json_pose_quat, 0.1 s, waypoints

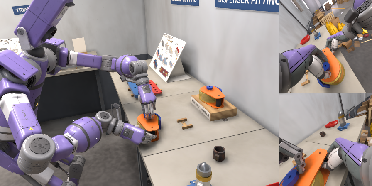R 589 -145 824, 66 52 -55, 62 -78 0, 8, tips 15 30 124, 15 62 125, 7 45 62, -10 43 56. L 570 -56 875, 1 1 -100, -37 93 1, 34, tips 15 -22 125, 24 -70 125, 6 -71 126, -10 -41 59. Camera 606 -928 1390, -6 91 -42, 100 3 -8
{"right": {"position": [0.589, -0.145, 0.824], "rotation": [0.156, -0.831, -0.289, -0.449], "gripper": 0.008, "thumb": [0.015, 0.030, 0.124], "index": [0.015, 0.062, 0.125], "middle": [0.007, 0.045, 0.062], "ring": [-0.010, 0.043, 0.056]}, "left": {"position": [0.570, -0.056, 0.875], "rotation": [0.004, -0.190, 0.982, 0.005], "gripper": 0.034, "thumb": [0.015, -0.022, 0.125], "index": [0.024, -0.070, 0.125], "middle": [0.006, -0.071, 0.126], "ring": [-0.010, -0.041, 0.059]}}

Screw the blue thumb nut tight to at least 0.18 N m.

{"right": {"rotation": [0.156, -0.830, -0.293, -0.449], "gripper": 0.000, "thumb": [0.018, 0.053, 0.116], "index": [0.019, 0.040, 0.117]}, "left": {"position": [0.571, -0.056, 0.876], "rotation": [-0.001, -0.583, 0.812, 0.003], "middle": [0.006, -0.071, 0.125], "ring": [-0.010, -0.040, 0.065]}}
